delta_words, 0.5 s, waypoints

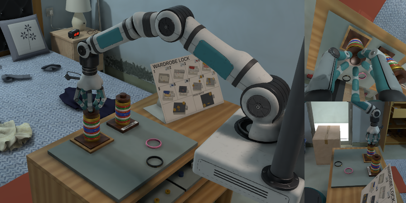R -217 715 1294, 1 100 0, 92 -1 40, 35, tips 0 -27 145, 24 -9 146, 16 20 145, -14 21 145, -25 -8 145. Base. Camera 908, 2 47 88, 100 -5 0

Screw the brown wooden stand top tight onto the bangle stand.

R right 32 up 78 near 3 open 45t500477501i523494501m513520501r485519501l477492502 B500500500
